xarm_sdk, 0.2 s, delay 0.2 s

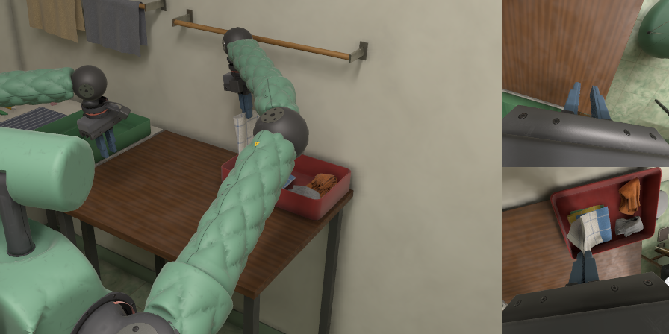R 935 160 225, 0 -17 -99, 0 -99 17, 2. L 588 380 182, 18 0 -98, -98 0 -18, 20. Camera -357 -710 903, 73 48 -48, 56 -83 2
right.set_servo_cartesian([935.3, 160.0, 225.2, 170.1, 0.1, -0.1])
right.set_gripper_position(18)
left.set_servo_cartesian([587.5, 379.7, 182.3, -169.9, -0.1, -90.1])
left.set_gripper_position(153)

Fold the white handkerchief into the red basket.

right.set_servo_cartesian([935.4, 179.9, 205.6, 168.5, -0.2, -0.1])
right.set_gripper_position(20)
left.set_servo_cartesian([587.5, 379.9, 182.2, -169.9, -0.1, -90.1])
